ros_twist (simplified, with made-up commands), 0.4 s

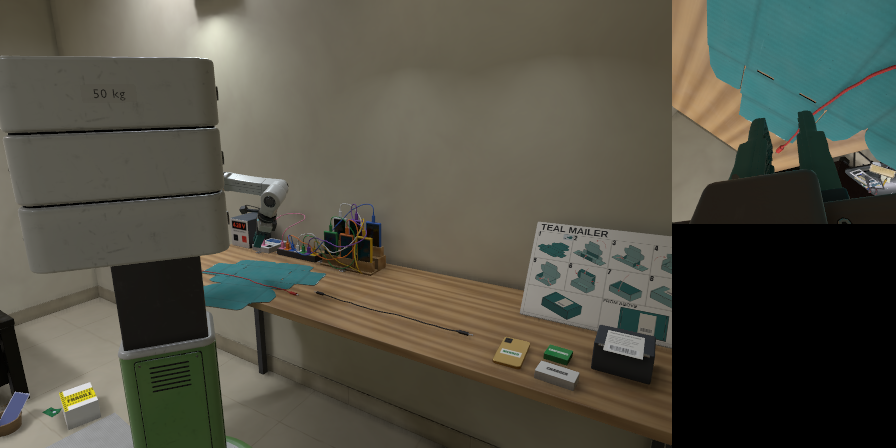R 602 -302 142, 47 25 -85, -88 13 -45, 23. Base. Camera -1078 -88 626, 92 -30 -25, -31 -95 -3

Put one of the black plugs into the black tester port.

twist: {linear: {x: -0.199, y: -0.128, z: -0.015}, angular: {x: 0.40, y: 0.06, z: -0.37}}
gripper: {position: 0.023}
cmd_vel: {linear: {x: 0.000, y: 0.000}, angular: {z: 0.000}}
